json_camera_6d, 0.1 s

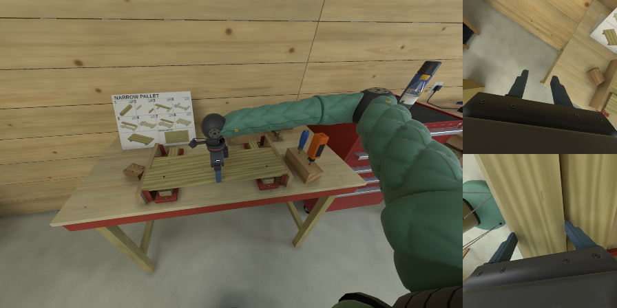R -58 68 648, -1 76 65, -15 -65 75, 95. L -718 34 347, -26 35 90, 88 -30 37, 46. Base. Head -9 39. Camera 552, 0 -77 -63
{"right": {"position": [-0.058, 0.068, 0.648], "rotation": [-0.989, 0.091, -0.120, -0.150, -0.646, 0.748], "gripper": 0.095}, "left": {"position": [-0.718, 0.034, 0.347], "rotation": [-0.403, -0.887, 0.227, 0.878, -0.305, 0.369], "gripper": 0.046}, "base": [0.000, 0.000, 0.000], "head": [-0.156, 0.681]}

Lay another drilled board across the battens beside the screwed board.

{"right": {"position": [-0.059, 0.069, 0.650], "rotation": [-0.989, 0.093, -0.119, -0.151, -0.631, 0.761], "gripper": 0.080}, "left": {"position": [-0.717, 0.034, 0.347], "rotation": [-0.403, -0.887, 0.226, 0.878, -0.305, 0.369], "gripper": 0.046}, "base": [0.000, 0.000, 0.000], "head": [-0.156, 0.681]}
